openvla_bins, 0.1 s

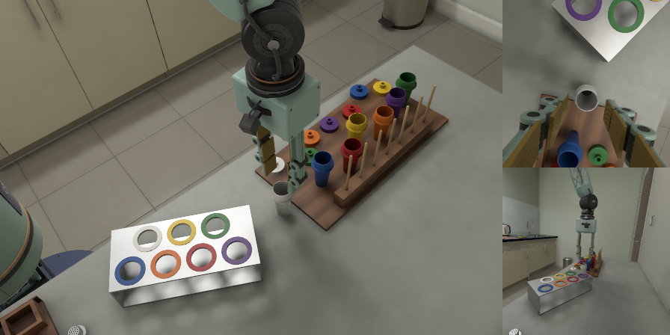R 59 9 861, 9 61 78, -71 -51 48, 56. Base. Camera 1633, -9 -61 -79

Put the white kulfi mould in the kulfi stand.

128 128 128 128 128 128 81 128 128 128
